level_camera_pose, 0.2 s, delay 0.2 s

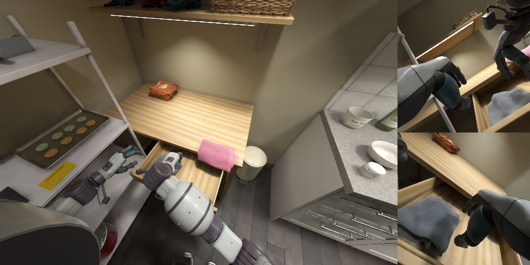R -142 702 363, 3 99 12, 29 -12 95, 75, tips 21 10 153, 30 106 155, 6 106 155. L -342 630 381, 37 67 65, -34 74 -57, 40, tips 21 -28 153, 30 -88 154, 6 -88 154. Base. Head 12 48. Camera 1506, 0 74 67, 100 0 0
R465676341503599512529488595075t500500500i500500500m500500500 L415658345537567565466574443040t500500500i500500500m500500500 B500500500 E500500

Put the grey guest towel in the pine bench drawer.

R459682342500600500531500595078t500499500i500501500m500501500 L415658345537567565466574442040
